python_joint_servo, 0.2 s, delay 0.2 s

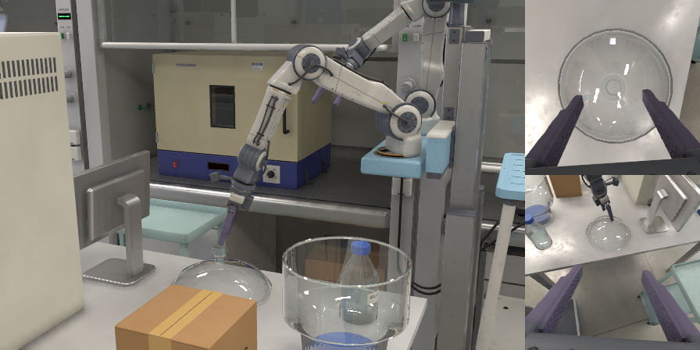R joints -5 -12 140 64 49 70, 559 4 1323, 26 70 -66, 95 -32 2, 80. L joints 39 53 103 52 10 106, 694 482 993, 32 9 -94, 27 -96 0, 80. Torso joints 905. Camera -64 1913 1583, 40 -88 -25, -91 -41 -1
right.servo_j([-0.081, -0.214, 2.440, 1.113, 0.862, 1.226])
right.gripper.move(0.080)
left.servo_j([0.685, 0.924, 1.799, 0.903, 0.168, 1.852])
left.gripper.move(0.080)
torso.move(0.905)

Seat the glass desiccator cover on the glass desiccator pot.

left.servo_j([0.666, 1.087, 1.667, 1.064, 0.147, 1.697])
